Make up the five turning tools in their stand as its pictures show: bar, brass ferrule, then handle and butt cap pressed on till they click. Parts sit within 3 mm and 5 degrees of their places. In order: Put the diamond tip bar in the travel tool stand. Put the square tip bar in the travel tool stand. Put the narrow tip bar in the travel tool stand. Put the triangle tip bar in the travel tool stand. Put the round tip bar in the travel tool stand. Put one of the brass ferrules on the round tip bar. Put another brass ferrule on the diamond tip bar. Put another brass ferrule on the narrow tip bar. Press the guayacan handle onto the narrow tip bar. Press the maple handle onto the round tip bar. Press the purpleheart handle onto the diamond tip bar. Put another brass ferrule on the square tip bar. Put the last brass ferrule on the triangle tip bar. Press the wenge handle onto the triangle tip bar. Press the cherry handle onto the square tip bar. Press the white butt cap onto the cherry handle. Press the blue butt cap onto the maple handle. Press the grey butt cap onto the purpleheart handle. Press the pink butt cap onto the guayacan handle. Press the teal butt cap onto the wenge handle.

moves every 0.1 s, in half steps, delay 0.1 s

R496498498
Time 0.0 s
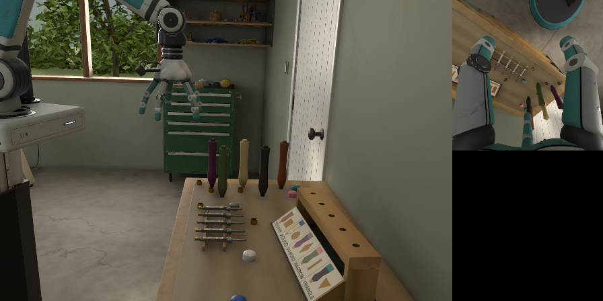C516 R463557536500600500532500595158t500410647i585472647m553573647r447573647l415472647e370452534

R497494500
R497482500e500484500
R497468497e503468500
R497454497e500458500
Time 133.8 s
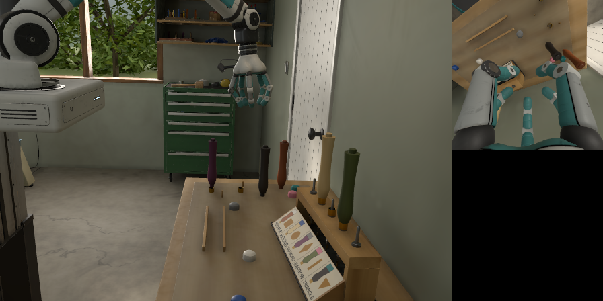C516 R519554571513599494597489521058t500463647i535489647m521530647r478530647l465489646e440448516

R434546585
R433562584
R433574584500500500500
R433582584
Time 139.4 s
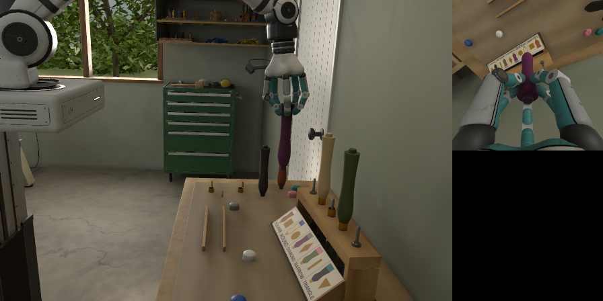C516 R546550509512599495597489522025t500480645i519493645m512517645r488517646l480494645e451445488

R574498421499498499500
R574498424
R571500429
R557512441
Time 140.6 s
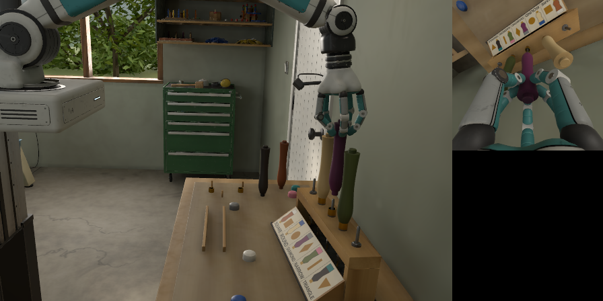C516 R572556485513599494597489523025t500480645i519493645m512517645r488517646l480494645e466463480

Ri472511481m482477481r519476480l527508482
hold
hold
R496498496503500500500
R496500496504500502500
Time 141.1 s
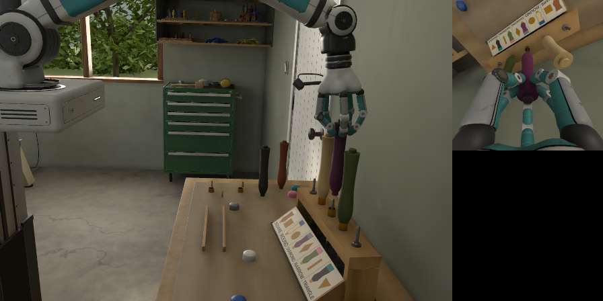C516 R571556485513599495597489523025t500480645i520494645m512517645r488517646l481493645e466462480

R497504497
R497506497
R497510497
R497514497
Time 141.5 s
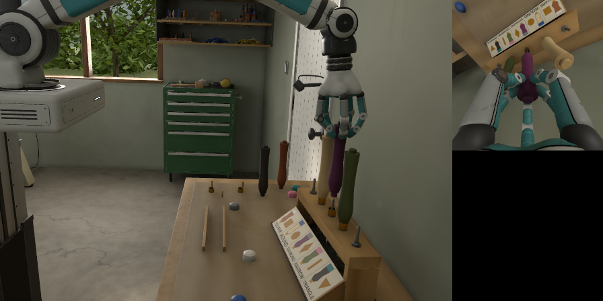C516 R571558485512599496597489522025t500480645i520494645m512517645r488517646l481493645e467463479

R497516497
R496512498
R496506498
hold
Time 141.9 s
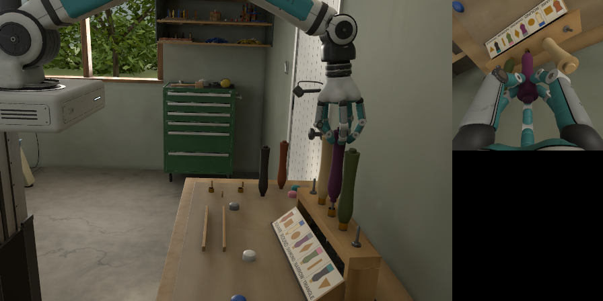C516 R571561485512599496597489522025t500480645i520494645m512517645r488517646l481493645e467465479

hold
hold
R497510497
R497522497
R497528497
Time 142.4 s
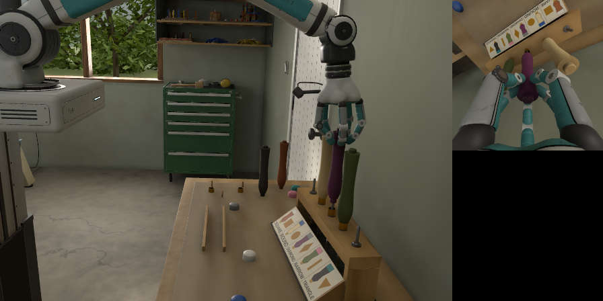C516 R571563485512599496597489522025t500480645i520494645m512517645r488517646l481493645e468466479

R497524497
R497522497
R497520497
R497520497
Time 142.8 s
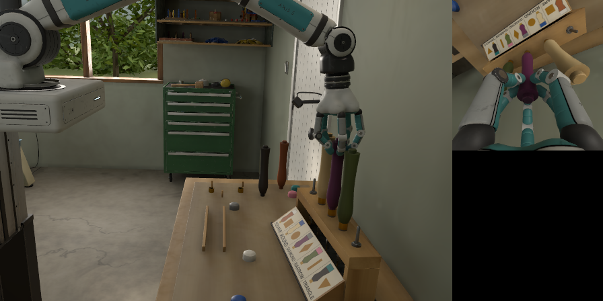C516 R571569485512599496597489522025t500480645i520494645m512517645r488517646l481493645e469468479

R496524498
R496532498
R496538498t500519489i472509481m483476481r518476480l527509482
Rt500519488i471509480m483476480r518475479l527509481
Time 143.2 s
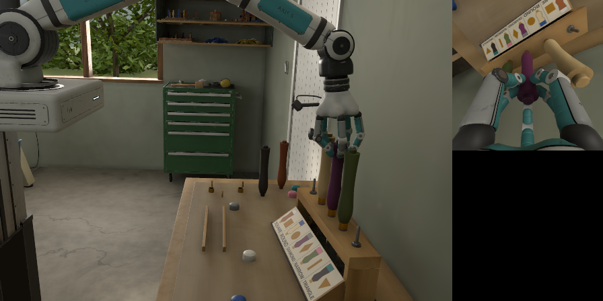C516 R572569485513599496597488523025t500480645i519494645m512517645r488517646l481494644e470469480

R494538497t500520488i470509479m482475479r519474478l528509480
Rt500521487i469510478m481474478r520473477l530509479
Rt500523485i467510475m480472475r521471474l532510476
Ri466511474m479471474r522470473l533510476
Rl533510475
R494532497t500523485
R494514497
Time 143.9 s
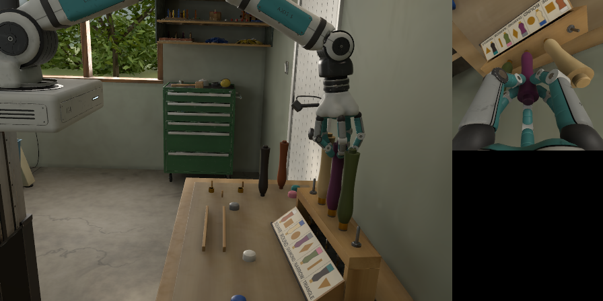C516 R572569485513599496597488523025t500481644i519494644m512517645r488517645l481494644e470469480

R496492498
R496474498
R496462498
R494460497
